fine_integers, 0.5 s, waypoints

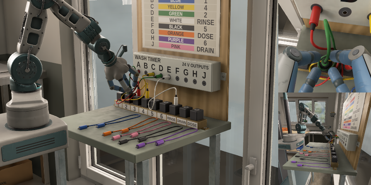R 583 100 101, 64 11 -76, -42 -79 -46, 27, tips 0 -23 157, 26 0 158, 0 23 157, -23 0 157. Base. Camera -644 -1367 523, 64 73 -23, 75 -66 -2
58310,10049,10065,-25599,8176,-8757,2740,0,-2323,15737,2566,0,15755,0,2317,15729,-2316,0,15748,0,0,0

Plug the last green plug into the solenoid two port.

52497,7904,13223,-26842,8953,-6321,2740,0,-2314,15739,2440,0,15826,0,2279,15736,-2347,0,15732,21,0,1
